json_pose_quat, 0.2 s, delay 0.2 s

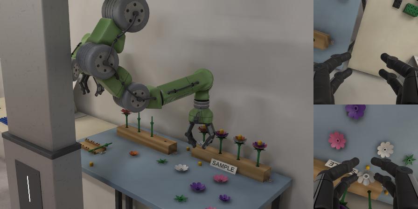R 393 -295 900, 0 -1 -100, -35 94 -1, 21, tips 18 -19 146, 18 18 145, -18 24 146, -18 -23 146. L 461 398 975, 0 0 -100, -24 97 0, 57, tips 18 36 146, 18 -36 147, -18 -36 146, -18 36 146. Base. Camera -741 -971 1453, 75 59 -29, 62 -78 1
{"right": {"position": [0.393, -0.295, 0.900], "rotation": [0.000, 0.176, -0.984, 0.004], "gripper": 0.021, "thumb": [0.018, -0.019, 0.146], "index": [0.018, 0.018, 0.145], "middle": [-0.018, 0.024, 0.146], "ring": [-0.018, -0.023, 0.146]}, "left": {"position": [0.461, 0.398, 0.975], "rotation": [0.001, 0.123, -0.992, 0.001], "gripper": 0.057, "thumb": [0.018, 0.036, 0.146], "index": [0.018, -0.036, 0.147], "middle": [-0.018, -0.036, 0.146], "ring": [-0.018, 0.036, 0.146]}, "base": [0.000, 0.000, 0.000]}

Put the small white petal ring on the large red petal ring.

{"right": {"position": [0.409, -0.193, 0.917], "rotation": [-0.001, 0.187, -0.982, 0.001], "middle": [-0.018, 0.018, 0.145], "ring": [-0.018, -0.017, 0.145]}, "left": {"position": [0.462, 0.398, 0.975], "index": [0.018, -0.037, 0.147]}}
